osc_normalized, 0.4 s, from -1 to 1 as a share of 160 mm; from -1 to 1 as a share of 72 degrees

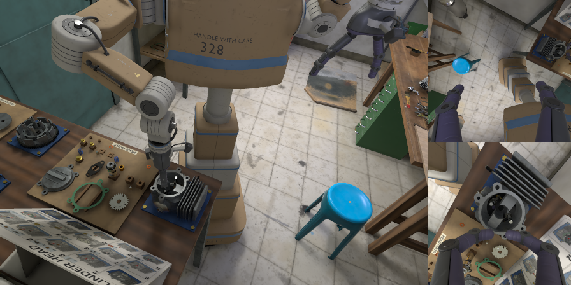R 385 -212 118, -1 1 -100, 99 12 -1, 18, tips 0 -17 130, 0 17 131. L 345 220 485, 0 0 -100, 0 -100 0, 126, tips 0 75 146, 0 -74 147. Base. Camera 841 -165 790, -66 14 -74, 9 99 10

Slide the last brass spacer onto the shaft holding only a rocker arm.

[0.004, -0.025, 0.030, 0.001, 0.000, 0.007, 0.68, 0.000, -0.010, 0.000, 0.000, 0.012, 0.000, 0.000, 0.000, 0.000, 0.000, 0.000, 0.000, -1.00, 0.000, 0.000, 0.000, 0.000, 0.000, 0.000, 0.000, 0.000, 0.000]
